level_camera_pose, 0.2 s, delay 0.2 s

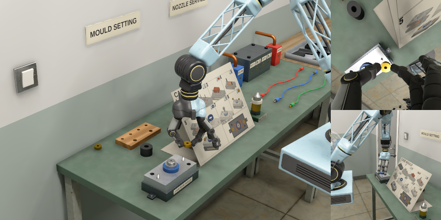R 99 883 1505, 1 100 1, 98 -1 22, 23, tips 0 -25 176, 30 95 176, 0 21 178, -30 95 176. Base. Camera 1023, 1 45 89, 100 -2 0
R525721626501600501598499522023t500500500i500500500m500500500r500500500 B500500500

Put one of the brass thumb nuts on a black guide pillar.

R522729624500600501597500523008t500509497m500486495r500501500
